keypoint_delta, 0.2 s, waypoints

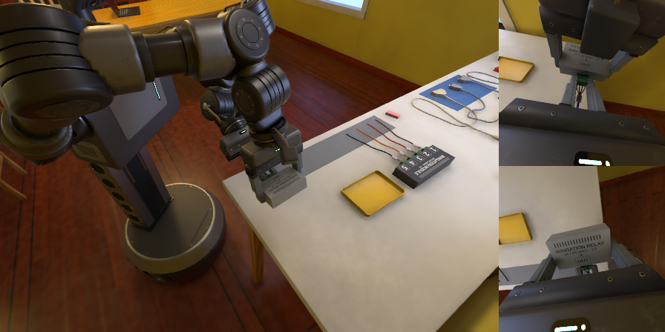R 47 401 325, 18 98 -13, -84 8 -54, 90. L 22 405 363, 53 41 -74, -83 8 -55, 19. Camera 556, -3 72 69, 100 5 0

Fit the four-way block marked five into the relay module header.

R499500500492501495509500506 L501499499515499510484502489
